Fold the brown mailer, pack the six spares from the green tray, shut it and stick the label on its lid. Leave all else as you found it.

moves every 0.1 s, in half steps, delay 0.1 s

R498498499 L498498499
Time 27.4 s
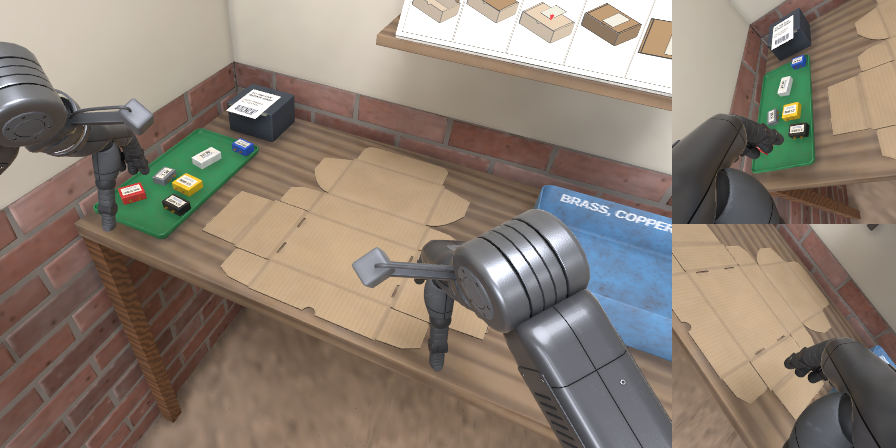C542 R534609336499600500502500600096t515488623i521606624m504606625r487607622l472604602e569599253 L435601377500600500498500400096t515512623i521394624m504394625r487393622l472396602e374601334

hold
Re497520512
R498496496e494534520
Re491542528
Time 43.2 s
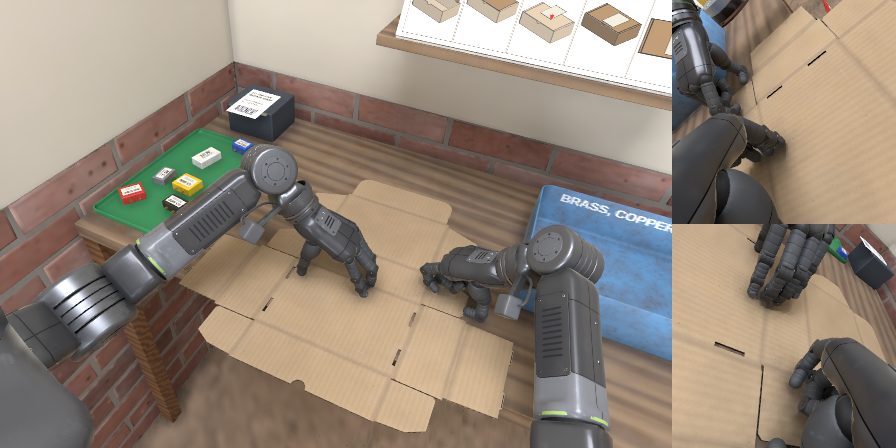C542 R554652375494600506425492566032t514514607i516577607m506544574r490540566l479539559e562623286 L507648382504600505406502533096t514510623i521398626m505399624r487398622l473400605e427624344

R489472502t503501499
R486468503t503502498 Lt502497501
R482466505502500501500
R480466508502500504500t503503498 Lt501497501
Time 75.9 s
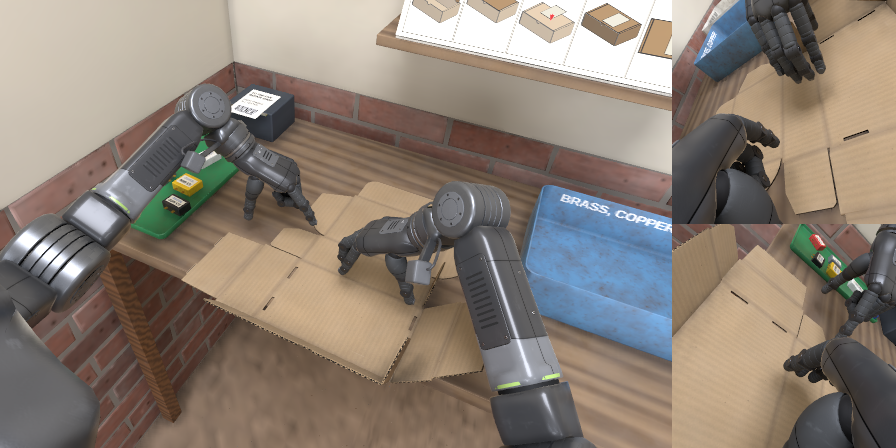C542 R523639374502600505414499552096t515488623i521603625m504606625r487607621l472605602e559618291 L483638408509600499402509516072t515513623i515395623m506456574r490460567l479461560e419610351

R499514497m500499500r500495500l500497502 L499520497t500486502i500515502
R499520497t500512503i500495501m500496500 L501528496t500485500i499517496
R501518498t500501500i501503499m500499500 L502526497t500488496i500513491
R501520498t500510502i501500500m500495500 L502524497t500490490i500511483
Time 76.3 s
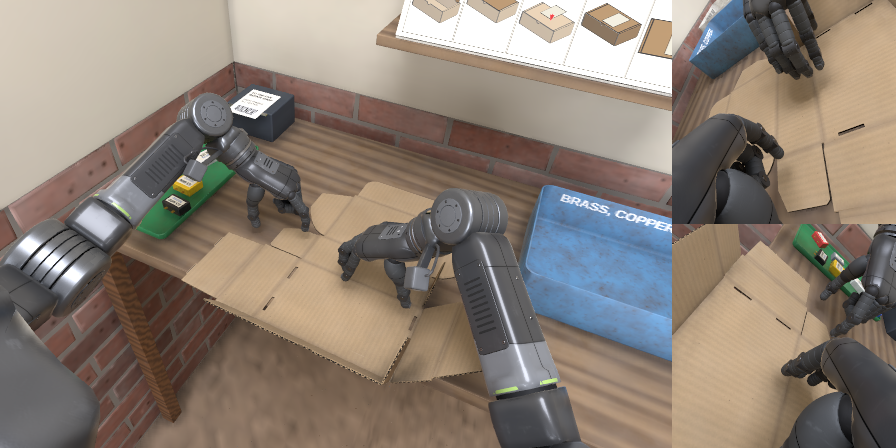C542 R523642374502600505414499552090t515495625i520596627m504604625r487602621l472602604e559620291 L483643408509600498402509516049t515498624i515413623m506456574r490460567l479461560e419611350

R499520497t500496499i500506498m500499500 L502524497t501488484i501507489
R499522497 L501526496t501492488i501503493
R499522497i500506498 L501526496t500495492i500502498
R499526497 L502524497t499499499r500500499l500500499
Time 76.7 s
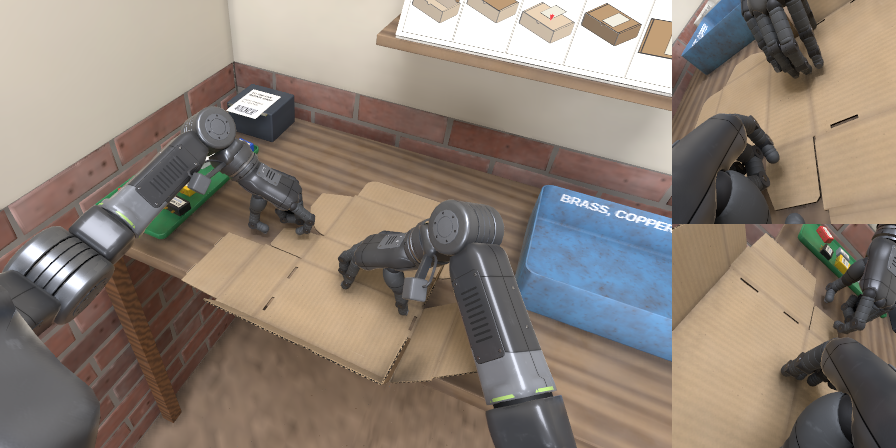C542 R523647374502600505414499552091t515493625i520597627m504602625r487602621l472602604e559622290 L484649408509600498402509516032t516485609i516421609m506456574r490460567l479461560e420614350

R498526499 L503522495t500495500i501506498m500500498r500500497l500499498
R501524498i501506498 L509514494t500499500i500501500m500501500r500500499l501500500
R501524498497500498500t500501500i501507498 L514506493t500500498i500499499l500500501
Ri501508497 L517504492i500497500m500500501
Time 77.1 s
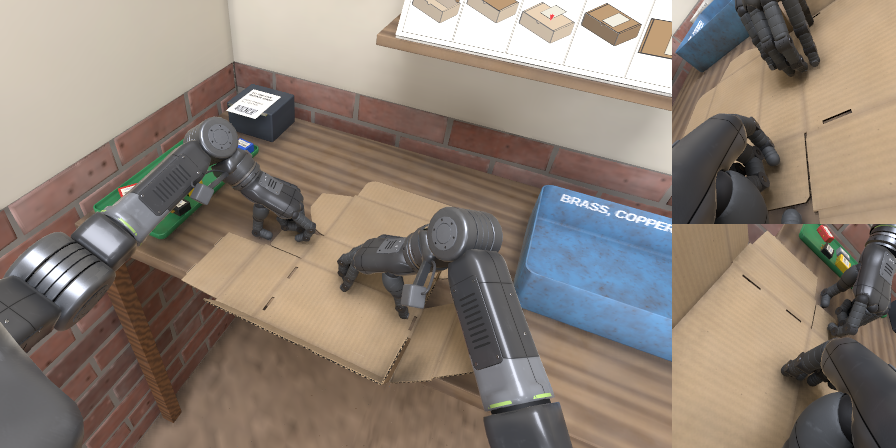C542 R523648374501600507414498552093t515491624i521597627m504601625r487602621l472601604e558623289 L485652407509600499402509516027t515483608i516425608m506456574r490460565l479461559e421615349

Ri501508497 L517500492t501501499
Ri501509496m499501501 L511494495
Rt500502501i501509496 L511488495
Ri501510496 L509480494t502498499
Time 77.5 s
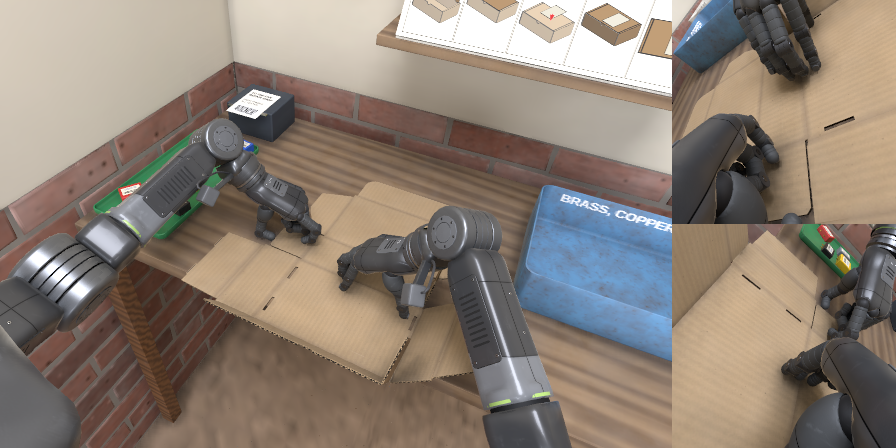C542 R523648374501600506414498551095t515490623i521599626m504601624r487602621l472601604e558623289 L486652406508600499402508516031t515485607i516423607m506456574r490460566l478461560e422615349

Rt499504501i501508496m499503502 L511472495
Ri501507496 L512468493
Rt499505501i500504498m499504502 L516466491t502497498
Ri500499500 L518466491499500497500t503496498
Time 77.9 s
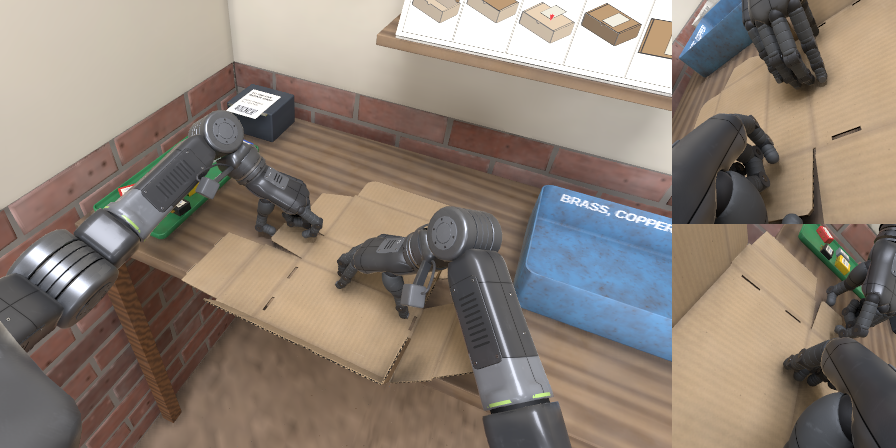C542 R522648374501600507414497551096t515490624i522605625m504600625r487602621l472601604e558623289 L487647406509600499402509516031t515486608i516423607m506456574r490460566l478461560e422614349

Rt499506502i499498501 L521468490499500494500
Rm498505501 L525470488498500492500t503496498
Rt499506502i500501500 L527472485497500491500
L531476482496500488500e498506499
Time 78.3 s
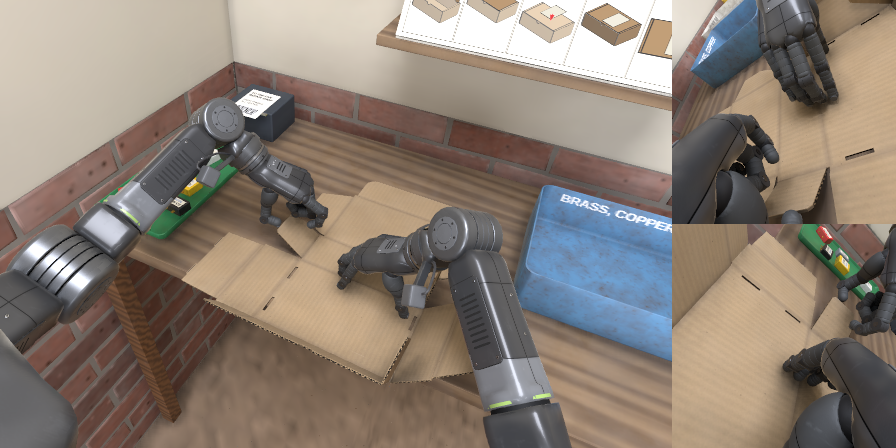C542 R523648374501600507414497551096t515491624i521602625m504600625r487602621l472601604e558623289 L490640405512599498402512516029t516483606i516423607m506456574r490460566l478461560e423612349

Rt499506502m499505501 L534480482497500486500
Rm499505501 L537486481497498483500t501501499
L539492481496498481500t501502500
L543502483498498482500
